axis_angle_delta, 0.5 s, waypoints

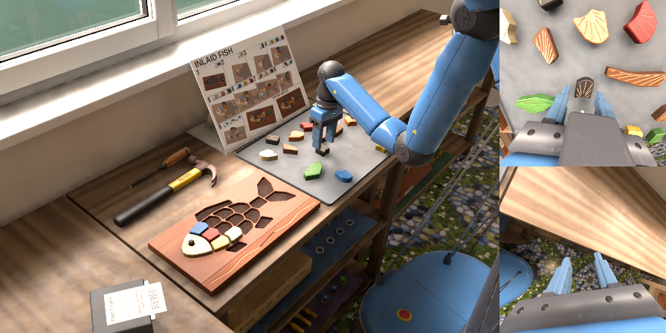R 442 -293 200, 47 -10 -88, 64 -65 42, 42. L 459 224 48, 0 0 -100, 10 -100 0, 48. Base. Camera -441 1143 876, 66 -47 -59, -58 -82 1

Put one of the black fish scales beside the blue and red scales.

right position: 0.0 0.0 0.0
left position: 0.3 -0.1 -2.2; rotation: -0.67 -0.20 -0.71 0.5
base: 0.0 0.0 0.0
